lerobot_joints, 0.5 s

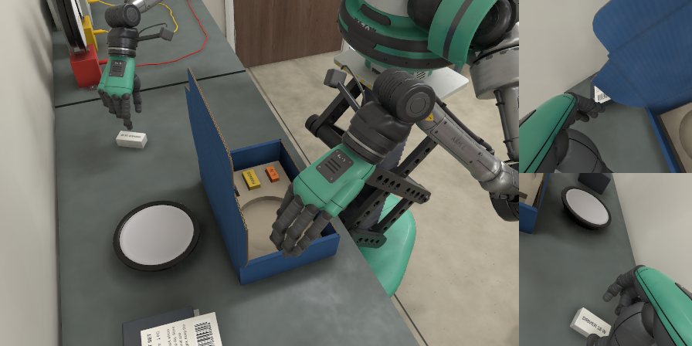R joints 81 52 -79 79 100 -54 -32, 600 -224 84, -1 1 -100, 63 78 0, 31, tips 15 15 124, 15 78 126, 6 43 75, -10 40 66, -21 39 59. L joints 32 50 -3 121 48 -96 25, 493 311 203, 0 0 -100, -100 0 0, 96, tips 15 12 123, 21 -106 124, 4 -106 125, -12 -107 122, -28 -104 102. Torso joints 241. Base. Camera 756 584 687, -37 -59 -72, -85 53 1
{"right_j1.pos": 80.8, "right_j2.pos": 52.1, "right_j3.pos": -78.9, "right_j4.pos": 78.9, "right_j5.pos": 99.7, "right_j6.pos": -53.6, "right_j7.pos": -31.9, "right_grip.pos": 32, "right_thumb_x.pos": 15.1, "right_thumb_y.pos": 15.0, "right_thumb_z.pos": 124.3, "right_index_x.pos": 15.2, "right_index_y.pos": 78.3, "right_index_z.pos": 125.6, "right_middle_x.pos": 6.4, "right_middle_y.pos": 43.4, "right_middle_z.pos": 74.6, "right_ring_x.pos": -9.6, "right_ring_y.pos": 40.4, "right_ring_z.pos": 66.3, "right_little_x.pos": -20.7, "right_little_y.pos": 38.8, "right_little_z.pos": 59.4, "left_j1.pos": 32.3, "left_j2.pos": 50.0, "left_j3.pos": -2.7, "left_j4.pos": 120.8, "left_j5.pos": 48.0, "left_j6.pos": -96.5, "left_j7.pos": 24.9, "left_grip.pos": 100, "left_thumb_x.pos": 15.1, "left_thumb_y.pos": 12.0, "left_thumb_z.pos": 123.1, "left_index_x.pos": 21.1, "left_index_y.pos": -105.7, "left_index_z.pos": 124.2, "left_middle_x.pos": 4.0, "left_middle_y.pos": -106.2, "left_middle_z.pos": 125.3, "left_ring_x.pos": -12.5, "left_ring_y.pos": -106.9, "left_ring_z.pos": 121.5, "left_little_x.pos": -28.1, "left_little_y.pos": -104.4, "left_little_z.pos": 102.2, "t1.pos": 240.7, "forward.pos": 0.0, "left.pos": 0.0, "turn_left.pos": 0.0}

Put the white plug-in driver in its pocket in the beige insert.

{"right_j1.pos": 80.6, "right_j2.pos": 50.6, "right_j3.pos": -78.5, "right_j4.pos": 75.4, "right_j5.pos": 98.8, "right_j6.pos": -52.4, "right_j7.pos": -31.8, "right_grip.pos": 32, "right_thumb_x.pos": 15.2, "right_thumb_y.pos": 14.6, "right_thumb_z.pos": 124.3, "right_index_x.pos": 15.2, "right_index_y.pos": 78.5, "right_index_z.pos": 125.6, "right_middle_x.pos": 6.4, "right_middle_y.pos": 43.4, "right_middle_z.pos": 74.7, "right_ring_x.pos": -9.6, "right_ring_y.pos": 40.4, "right_ring_z.pos": 66.5, "right_little_x.pos": -21.0, "right_little_y.pos": 38.9, "right_little_z.pos": 59.1, "left_j1.pos": 32.4, "left_j2.pos": 50.0, "left_j3.pos": -2.7, "left_j4.pos": 120.7, "left_j5.pos": 48.0, "left_j6.pos": -96.5, "left_j7.pos": 24.9, "left_grip.pos": 100, "left_thumb_x.pos": 15.1, "left_thumb_y.pos": 12.0, "left_thumb_z.pos": 123.1, "left_index_x.pos": 21.1, "left_index_y.pos": -105.7, "left_index_z.pos": 124.2, "left_middle_x.pos": 4.0, "left_middle_y.pos": -106.2, "left_middle_z.pos": 125.3, "left_ring_x.pos": -12.5, "left_ring_y.pos": -106.9, "left_ring_z.pos": 121.5, "left_little_x.pos": -28.1, "left_little_y.pos": -104.4, "left_little_z.pos": 102.2, "t1.pos": 240.8, "forward.pos": 0.0, "left.pos": -0.1, "turn_left.pos": 0.0}
